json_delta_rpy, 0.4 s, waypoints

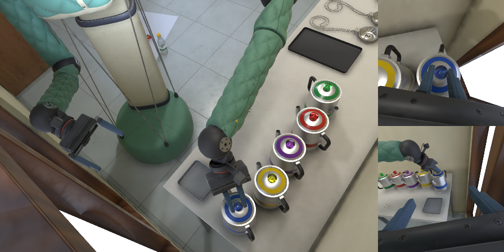R 667 116 281, 49 82 -30, 86 -51 5, 110. L 840 457 155, 60 17 -78, 26 -96 0, 26. Camera 1045 438 981, -51 -10 -86, 9 98 -16

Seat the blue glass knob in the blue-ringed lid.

{"right": {"position": {"x": -0.1, "y": 0.4, "z": -0.1}, "rotation": {"roll": 0.1, "pitch": -0.1, "yaw": 0.0}}, "left": {"position": {"x": 0.2, "y": 0.3, "z": -0.8}, "rotation": {"roll": 0.1, "pitch": 0.2, "yaw": -0.1}, "grip": 0.35}}
